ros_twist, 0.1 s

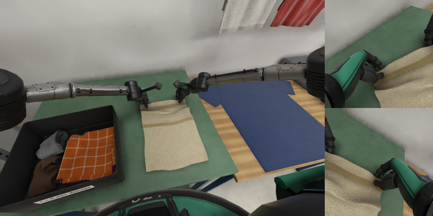R 562 -211 881, -3 18 -98, 100 0 -3, 8, tips 15 35 125, 24 58 126, 6 58 125, -10 40 66, -21 39 60. L 565 -25 882, -3 -17 -98, -100 -1 3, 9, tips 15 -33 125, 24 -58 126, 6 -56 126, -10 -40 66, -21 -39 60. Base. Head -11 49. Camera 89 -16 1410, 63 -13 -77, -20 -98 1

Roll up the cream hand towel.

right_twist: {linear: {x: 0.000, y: 0.000, z: 0.000}, angular: {x: 0.00, y: 0.00, z: 0.00}}
right_gripper: {position: 0.000}
right_thumb: {thumb_x: 0.000, thumb_y: 0.020, thumb_z: -0.003}
right_index: {index_x: 0.001, index_y: -0.018, index_z: 0.002}
right_middle: {middle_x: 0.000, middle_y: -0.014, middle_z: 0.001}
right_ring: {ring_x: 0.000, ring_y: 0.000, ring_z: 0.000}
right_little: {little_x: 0.000, little_y: 0.000, little_z: 0.000}
left_twist: {linear: {x: 0.000, y: 0.000, z: 0.000}, angular: {x: 0.00, y: 0.00, z: 0.00}}
left_gripper: {position: 0.000}
left_thumb: {thumb_x: -0.003, thumb_y: -0.015, thumb_z: -0.004}
left_index: {index_x: 0.001, index_y: 0.018, index_z: -0.004}
left_middle: {middle_x: 0.000, middle_y: 0.022, middle_z: -0.003}
left_ring: {ring_x: 0.000, ring_y: 0.000, ring_z: 0.000}
left_little: {little_x: 0.000, little_y: 0.000, little_z: 0.000}
cmd_vel: {linear: {x: 0.000, y: 0.000}, angular: {z: 0.00}}
head: {pan: 0.00, tilt: 0.00}
